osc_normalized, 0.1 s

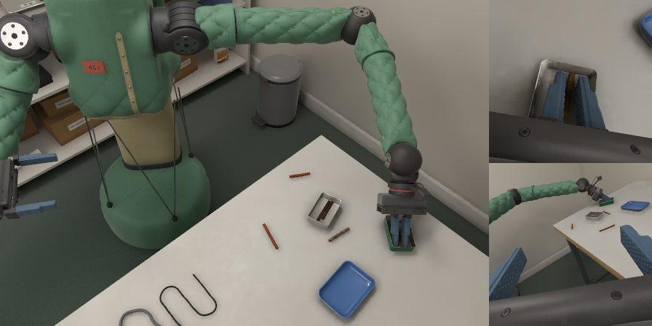R 655 -51 260, -14 99 -7, 99 13 -10, 110. L 760 755 17, 72 -10 -69, -14 -99 0, 13. Camera 1217 294 949, -63 8 -77, 12 99 0

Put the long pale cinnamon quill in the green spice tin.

[0.002, -0.002, -0.001, 0.000, 0.000, 0.000, -1.00, 0.002, 0.001, 0.069, 0.000, 0.000, 0.000, 0.76]
